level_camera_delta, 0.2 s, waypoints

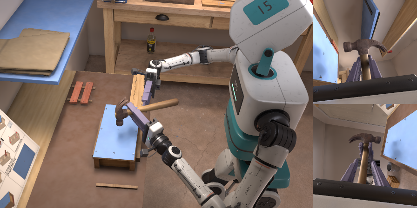R 10 922 1036, -15 0 -99, 0 100 0, 45. L -49 917 1004, -65 -22 73, 9 -97 -22, 23. Base. Camera 1974, 4 66 75, 100 -6 0

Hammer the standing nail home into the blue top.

R494500464500501500501 L501499500500500501477 B500500500
